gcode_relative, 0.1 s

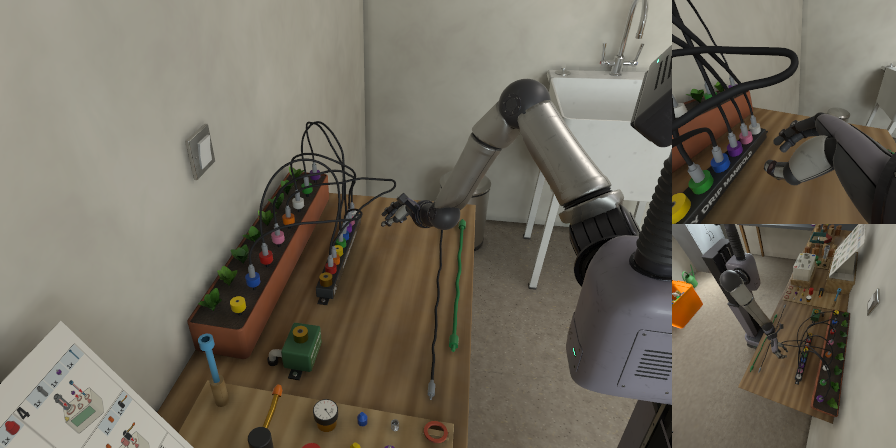R 489 -450 93, 78 -4 -63, -1 -100 6, 21, tips 12 22 104, 20 56 105, 5 56 105, -8 33 56. Base. Camera 327 625 808, 22 -80 -56, -97 -23 -5

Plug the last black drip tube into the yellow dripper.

G91 G1 X-0.9 Y3.4 Z-0.2 A0.2 B-1.1 C-1.0 S21.1
